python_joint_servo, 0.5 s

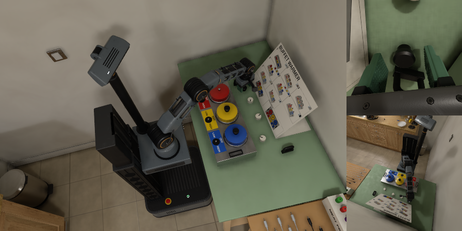R joints -23 49 62 0 69 91, 599 226 895, 0 0 -100, -93 -37 1, 56. Torso joints 428. Base. Camera 221 -650 2240, -5 51 -86, 97 -20 -17
arm.servo_j([-0.398, 0.853, 1.089, -0.003, 1.206, 1.595])
arm.gripper.move(0.056)
torso.move(0.428)
base.move(0.000, 0.000, 0.000)

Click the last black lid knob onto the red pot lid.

arm.servo_j([-0.398, 0.867, 1.102, -0.003, 1.177, 1.594])
arm.gripper.move(0.042)
